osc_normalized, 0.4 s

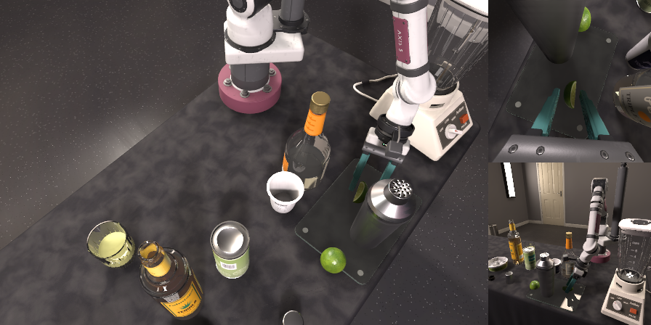R 337 232 24, 37 -21 -90, -49 -87 0, 40. Camera 690 -48 723, -53 2 -85, 6 100 -1

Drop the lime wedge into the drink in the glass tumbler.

[0.001, 0.002, -0.002, 0.000, 0.000, 0.000, 0.05]
